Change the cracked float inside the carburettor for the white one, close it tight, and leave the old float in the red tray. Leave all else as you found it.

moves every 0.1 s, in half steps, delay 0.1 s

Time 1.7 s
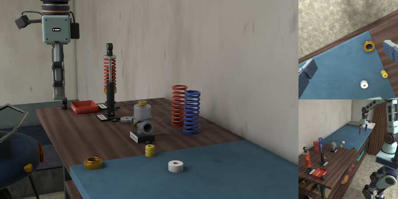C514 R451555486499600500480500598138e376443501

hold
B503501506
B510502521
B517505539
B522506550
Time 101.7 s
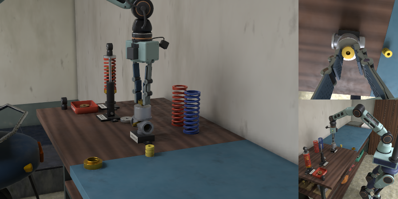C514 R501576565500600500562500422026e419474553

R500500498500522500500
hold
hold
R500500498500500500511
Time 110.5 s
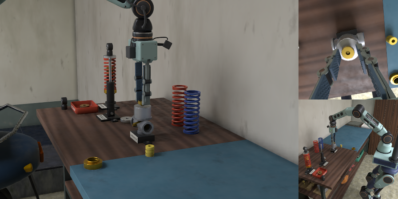C514 R501576565500600500542500409038e419474554

hold
R500500500500468500500
R500500500500434500500
R500500498500412500500
R500500500500398498500
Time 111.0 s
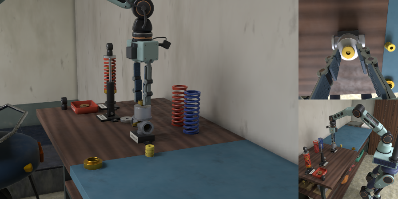C514 R501576565500600500557500418038e420474552

R500500500500394498500
R500500500498390500500
R500500500498388500500
R500498500500388500500
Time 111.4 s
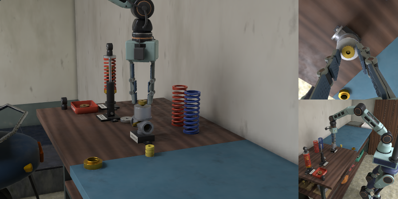C514 R501576565500600500600500491038e421472547

R500498500500392500500
R500500500500392500500
R500502500500390500500
R500500500500392500500
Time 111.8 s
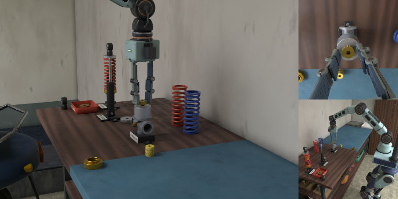C514 R501576565500600500579500561038e424471541

R500500500500390500500
R500500500500390500500
R500500500500392500500
R500500500500392500500
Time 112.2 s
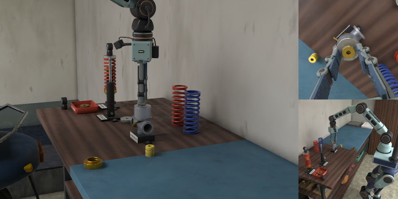C514 R501576565500600500498500600038e426471536

R500500500500392498500
R500500500500388498500
R498500500500388500500
R500502500498390500500
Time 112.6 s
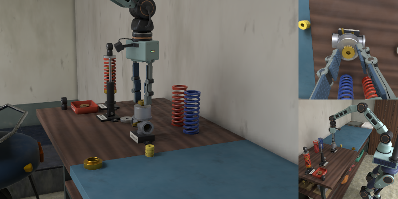C514 R501576565500600500424500565038e428471530

R500502500498390500500
R500500500500390500500
R500500500500392500500
R500500500500390500500
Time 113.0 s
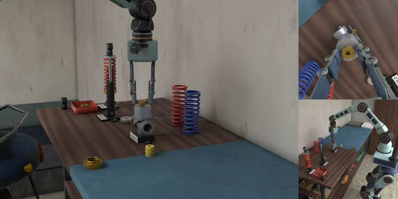C514 R501576565500600500401500488038e430472525

R500500500500390500500
R500500500500390500500
R500502500500388500500e513514468
R500500500500388498500
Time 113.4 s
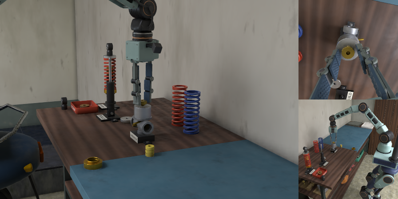C514 R501576565500600500442500418038e433474519

R500500500500390500500
R498500500500396500500
R500502500500422500500
R500500500500452500500
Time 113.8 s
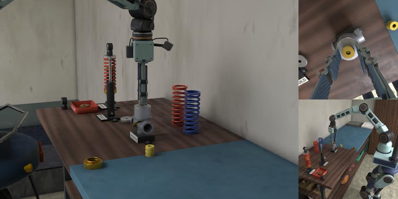C514 R501576565500600500521500402038e436477513

R500500500500478500500
R500500500500492500500
hold
R500500502500502500462
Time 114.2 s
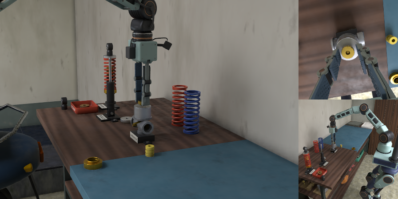C514 R501576565500600500543500410038e436478512

hold
hold
R500500500
hold
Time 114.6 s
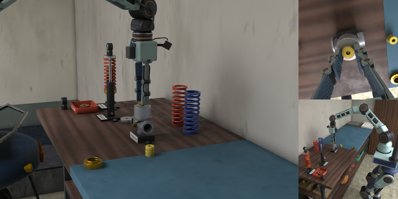C514 R501576565500600500542500409027e436478512

hold
hold
hold
R500500500500530500500
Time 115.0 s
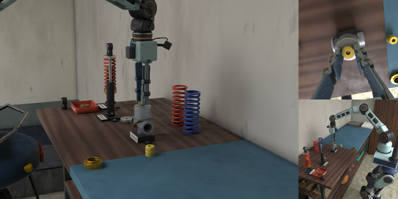C514 R501576565500600500542500409026e436478512

R500500500500564500500
R500500500500590500500
R500500500502604500500
R500500500502610500500
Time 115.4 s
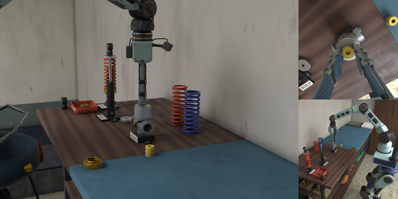C514 R501576565500600500492500400026e435476515

R500500500500610500500
R500500500500610502500
R500500500500612502500
R500500500500610500500
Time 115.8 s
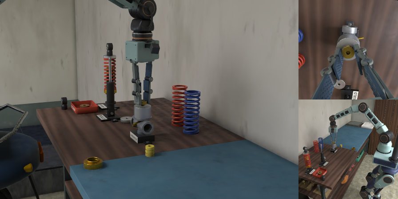C514 R501576565500600500420500440026e432474520

R500500498500608500500
R500500498500608500500
R500500498500612500500
R500500500500610502500
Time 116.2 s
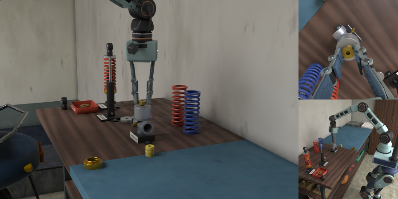C514 R501577565500600500402500518026e430471526

R500500500500610502500
R500500500500608500500
R500500500500612500500
R500498500500610502500
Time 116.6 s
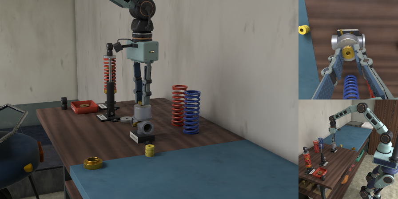C514 R501577565500600500440500580025e427471532

R500498500500610502500
R500498500500610500500
R500498500500610500500
R500498498500610500500e492502516
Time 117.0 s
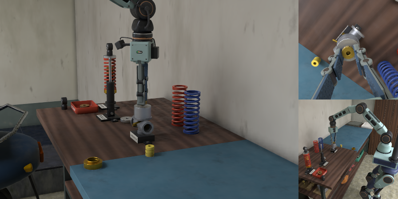C514 R501577565500600500529500596025e425471538

R500498498500608500500
R500498498500610500500
R500498498500612500500
R500498498500612500500
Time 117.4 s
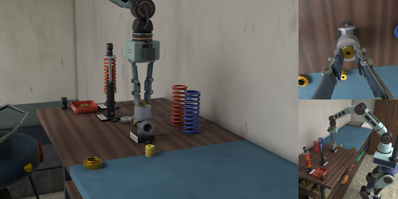C514 R501577565500600500591500542025e423471542

R500498498500608500500
R500498498500610500500
R500498498500610500500
R500498498500608502500
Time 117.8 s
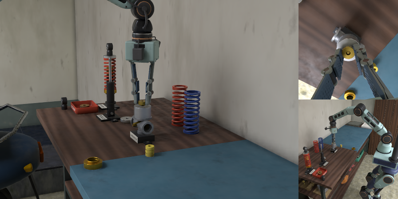C514 R501577565500600500592500461025e421472548

R500498498500604502500
R500498498500582500500
R500498498500550500512
R500498498500524500500
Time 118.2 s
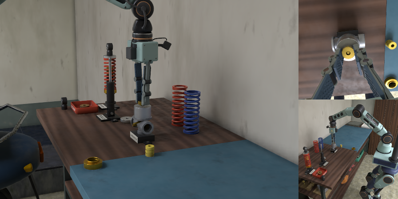C514 R501577565500600500548500412025e419474553

hold
hold
hold
hold
R500502500500468500500
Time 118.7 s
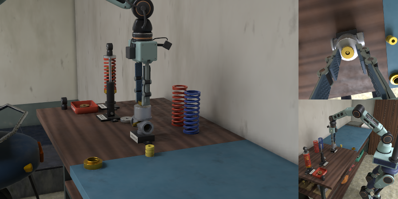C514 R501576564500600500542500409037e419475554

R500502500500434500500
R500500500500412500500
R500498500500398500500
R500498500500392498500
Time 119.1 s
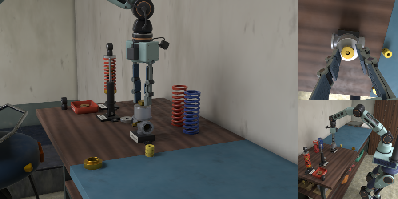C514 R501577565500600500576500435037e420474551

R500500500500390498500
R500500500500388500500
R500500500498392500500
R500500500500390500500
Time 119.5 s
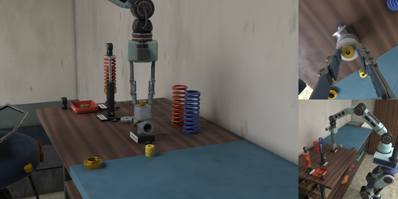C514 R501576565500600500599500513037e422472545

R498500500500392500500
R500500500500390500500
R500500500500390500500
R500500500500390500500
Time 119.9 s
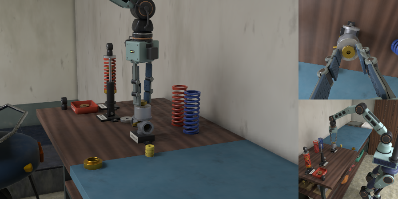C514 R501577565500600500557500582037e424471540

R500500500500392498500
R500500500500392498500
R500500500500390500500
R500500500500390500500
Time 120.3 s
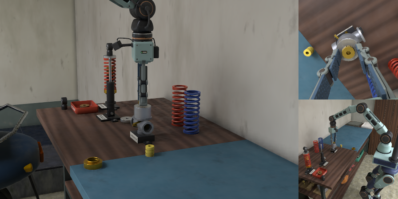C514 R501577565500600500488500599037e426471534

R500500500498390500500
R500500500498388500500
R500502500500388500500
R500502500500392500500
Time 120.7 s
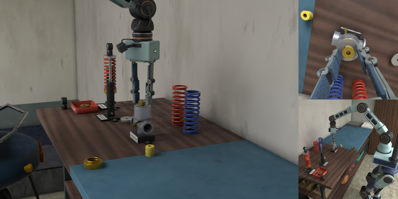C514 R501576565500600499418500557037e429472529

R500500500500390498500
R500500502500392500500
R500500500500388500500
R500500500500390500500
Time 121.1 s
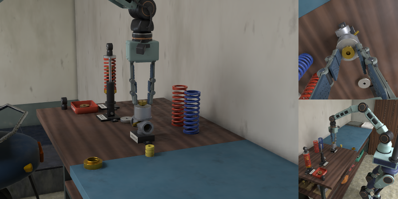C514 R501577565500600500403500478037e431473523

R498500500500388500500
R500500500500388498500
R500502500500392498500
R500502500500388500500
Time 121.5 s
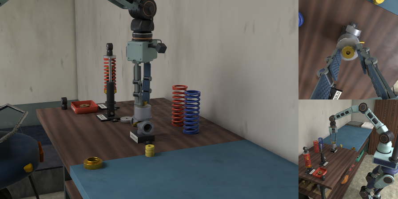C514 R501577565500600500460500408037e433475517

R500500500500396500500
R500500500500420500500
R498500500500452500500
R500500500500478500500
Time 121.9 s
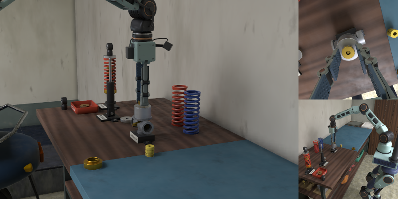C514 R501577565500600500528500404037e436478513

R500500500500494500500
hold
R500500500500500500463
hold
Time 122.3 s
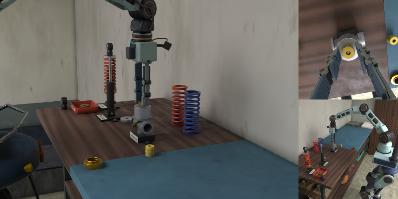C514 R501577565500600500543500410037e436478512

hold
hold
hold
hold
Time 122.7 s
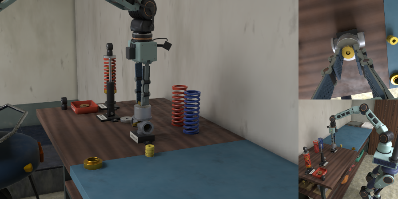C514 R501577565500600500543500410025e436478512

hold
hold
R500500500500532500500
R500500500500566500500e496494508
